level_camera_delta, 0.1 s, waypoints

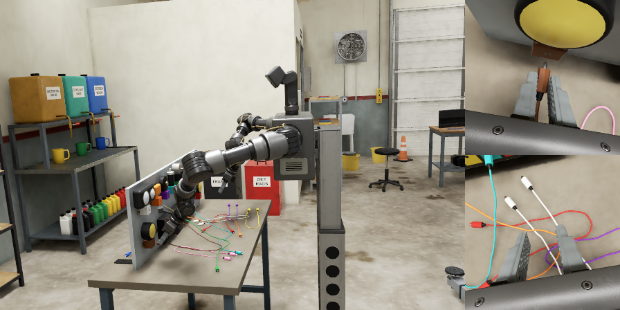R -96 599 2266, -49 87 8, 16 0 99, 33. L -357 688 1755, -59 80 13, 21 0 98, 14. Base. Camera 1584, -1 17 98, 100 5 0

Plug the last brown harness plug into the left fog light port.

R499500500 L496500501500500500493 B500500500
